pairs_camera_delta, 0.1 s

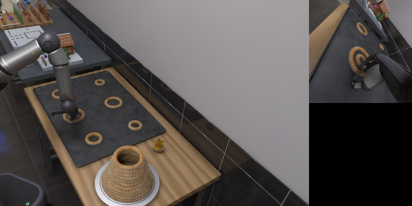R -432 93 1485, -8 80 60, -8 -60 79, 16, tips 14 19 91, 14 59 92, 6 37 62, -8 34 55. Base. Camera 1022, 9 -80 -60

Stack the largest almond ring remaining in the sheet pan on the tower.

position x=+0 y=+2 z=+2 thumb thumb_x=+0 thumb_y=+0 thumb_z=+0 index index_x=+0 index_y=+0 index_z=+0 middle middle_x=+0 middle_y=+0 middle_z=+0 ring ring_x=+0 ring_y=+0 ring_z=+0 | base forward=+0 left=+0 turn_left=+0.0
